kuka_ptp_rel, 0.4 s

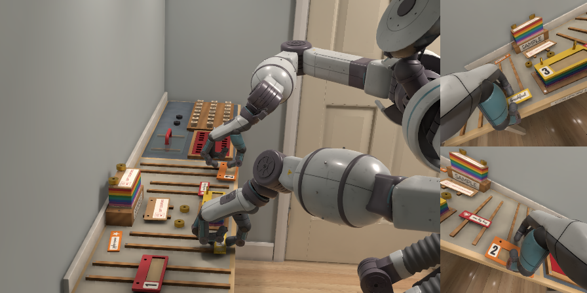R joints 127 51 -97 130 50 -75 92, 663 -95 24, 0 14 -99, 100 -6 -1, 12, tips 24 36 134, 26 81 136, 9 54 93. L joints -40 99 66 128 57 -53 63, 648 345 7, 1 -14 -99, -100 -4 0, 10, tips 24 -35 133, 26 -78 135, 9 -53 90. Torso joints 279. Base. Camera 616 1489 681, 3 -94 -35, -100 -5 4

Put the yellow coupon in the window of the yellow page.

R: PTP_REL {A1 0.10, A2 0.05, A3 0.07, A4 -0.01, A5 0.14, A6 0.01, A7 -0.09}
L: PTP_REL {A1 0.92, A2 2.25, A3 4.02, A4 1.53, A5 2.87, A6 -4.62, A7 1.64}
L: GRIP(0.0)
L: SET_thumb({thumb_x 0.0, thumb_y -1.5, thumb_z -0.2})
L: SET_index({index_x 1.1, index_y 2.2, index_z -0.1})
L: SET_middle({middle_x 0.0, middle_y -0.5, middle_z -4.8})
SET_torso({t1 -1.2})
